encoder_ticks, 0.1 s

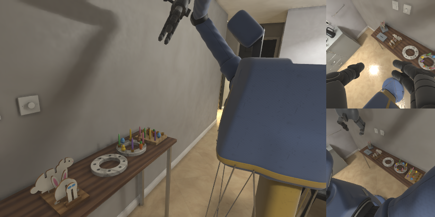R joints 140 23 -70 118 -70 34 -87, 427 167 761, 24 48 -84, 52 -80 -31, 74, tips 0 -55 177, 15 42 178, -15 42 178. Torso joints 746. Base. Camera 138 944 659, 34 -90 -26, -93 -36 3
3637,2309,1252,3389,1256,2438,1060,74,0,-55,177,15,42,178,-15,42,178,746,0,0,2048

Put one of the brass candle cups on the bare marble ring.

3710,2332,1149,3354,1239,2541,1066,55,0,-45,177,15,30,178,-15,30,178,747,0,0,2048
